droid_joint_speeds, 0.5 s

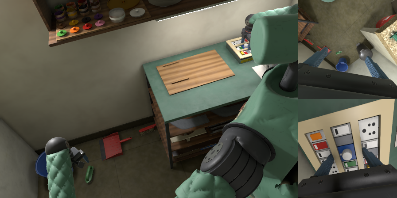R joints 25 85 -59 68 99 -57 -77, 512 -966 890, 0 0 -100, -83 56 0, 83. L joints 28 68 -30 113 72 -97 32, 649 498 1094, 0 0 -100, 0 100 0, 110. Torso joints 885. Base. Camera 16 539 2076, 49 -43 -76, -76 -64 -12

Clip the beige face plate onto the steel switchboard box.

[-0.01, 0.02, 0.00, 0.02, 0.01, 0.02, 0.00, 0.10, 0.00, 0.00, 0.00, 0.00, 0.00, 0.00, 0.00, 0.00, 0.000, 0.000, 0.000, 0.000]
